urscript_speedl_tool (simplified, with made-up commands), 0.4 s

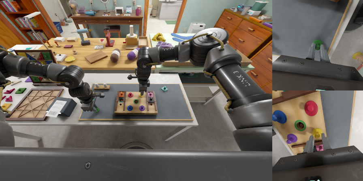R 43 538 390, 0 100 0, 0 0 100, 26. L -276 566 272, 0 100 0, 0 0 -100, 16. Base. Head 1 53. Camera 623, 0 80 60, 100 0 0

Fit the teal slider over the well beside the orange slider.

right: speedl(in_tool([-0.126, 0.051, -0.030, -0.01, 0.00, -0.36]), a=5)
right: rq_move(178)
left: speedl(in_tool([0.149, -0.034, -0.093, 0.00, 0.00, 0.00]), a=5)
left: rq_move(233)
set_base([0.000, 0.000, 0.000])
set_head([0.00, 0.00])
